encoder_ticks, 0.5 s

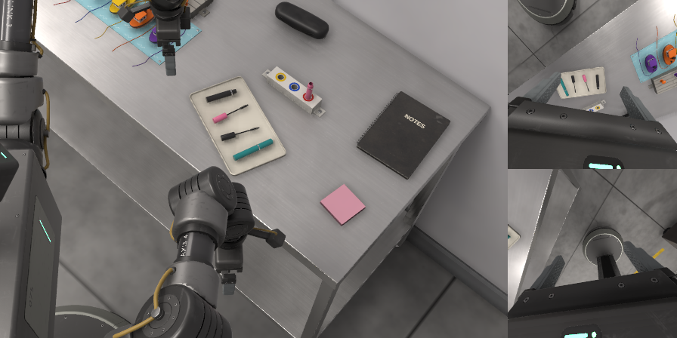R joints 125 -6 -106 93 -68 34 -169, 455 43 1083, 0 0 -100, 0 -100 0, 110. L joints -3 129 3 117 -69 34 125, 357 523 1118, 0 0 -100, 0 100 0, 110. Torso joints 719. Camera 408 -462 2326, 8 49 -87, 100 -7 5
3470,1979,844,3107,1274,2430,124,110,2014,3514,2081,3375,1258,2431,3470,110,719

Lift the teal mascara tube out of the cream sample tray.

3466,1979,845,3109,1273,2426,125,110,2014,3512,2079,3377,1259,2428,3471,110,681
